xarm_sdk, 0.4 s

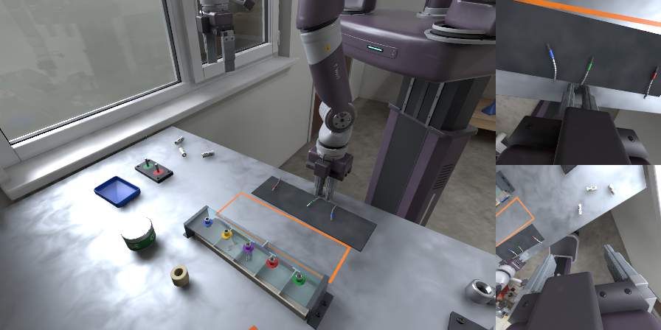R 463 -145 291, 1 0 -100, 29 -96 0, 94. L 265 140 12, 0 0 -100, 57 -82 0, 19. Camera 568 603 484, -18 -79 -58, -97 25 -4
right.set_servo_cartesian([462.9, -144.6, 291.5, 179.9, -0.5, 16.9])
right.set_gripper_position(850)
left.set_servo_cartesian([265.1, 139.9, 12.1, 180.0, -0.1, 35.1])
left.set_gripper_position(168)

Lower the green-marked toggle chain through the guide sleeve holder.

right.set_servo_cartesian([462.6, -144.8, 291.5, 179.9, -0.5, 16.9])
left.set_servo_cartesian([264.8, 139.6, 12.3, 180.0, -0.1, 34.6])
left.set_gripper_position(131)
